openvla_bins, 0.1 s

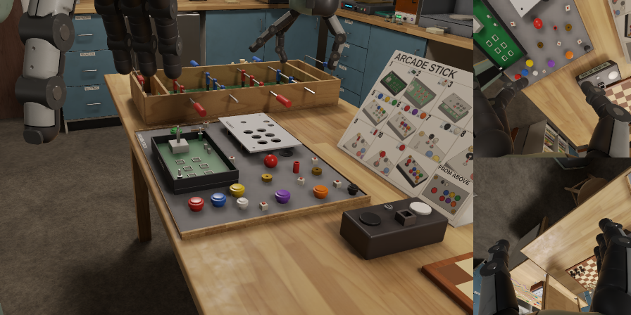R -95 -56 317, -2 90 44, 23 -42 88, 126, tips 0 -75 145, 23 74 147, 0 74 147, -23 74 147. L 137 -199 874, -7 89 45, 96 19 -23, 79, tips 0 53 145, 23 -103 129, 0 -43 147, -23 -103 129. Base. Camera 507, 2 -90 -44

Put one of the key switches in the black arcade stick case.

128 128 128 128 128 128 255 128 128 128 128 128 128 128 128 128 128 128 128 132 142 138 128 125 127 122 128 126 128 128 128 128 128 131 128 128 128 128 128 128 128
